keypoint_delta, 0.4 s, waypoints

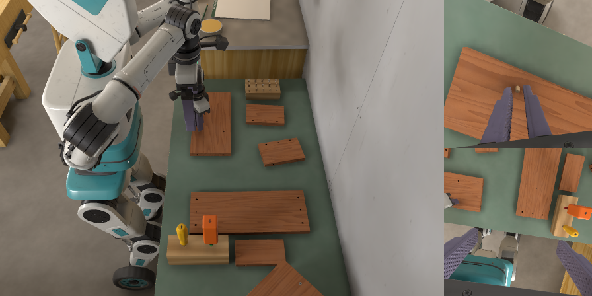R -88 723 715, 0 100 0, 1 0 -100, 128. L -104 1127 1012, 0 100 0, -51 0 86, 18. Base. Camera 1180, -1 78 62, 100 1 0

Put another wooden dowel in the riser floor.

R500500500 L599479613500501500500501500
